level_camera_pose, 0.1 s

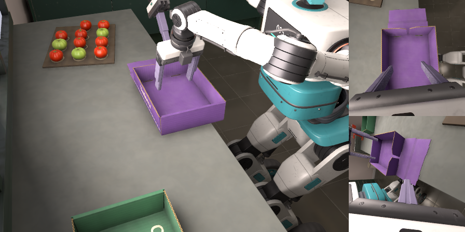R -31 601 1205, 25 71 -66, -37 70 62, 0. L -1 584 889, -13 95 30, 90 -2 44, 99. Base. Camera 673, 0 63 77, 100 0 0
R492650551525571434463570562000 L500646472487595530590498544099 B500500500

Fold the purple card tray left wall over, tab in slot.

R491658559525570434474571566000 L497656474488594532593500536099
